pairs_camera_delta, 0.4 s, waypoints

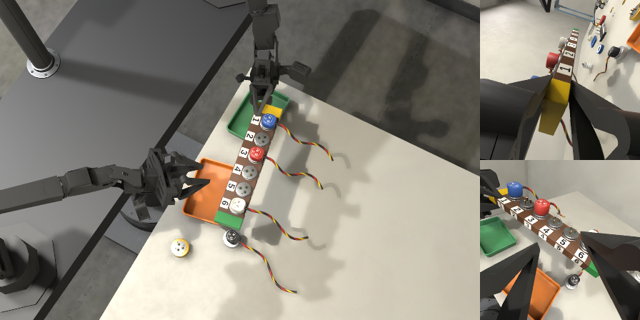R -84 33 1738, 91 0 40, 32 62 -72, 48. L 45 -106 1857, -9 89 -44, 3 44 90, 19. Camera 2690, -7 -33 -94

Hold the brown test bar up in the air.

R: position x=+11 y=-10 z=-4 rotation rx=+5.6 ry=+0.6 rz=+14.9 | L: position x=-42 y=+21 z=-5 rotation rx=-0.3 ry=-0.2 rz=-0.2 grip=-11
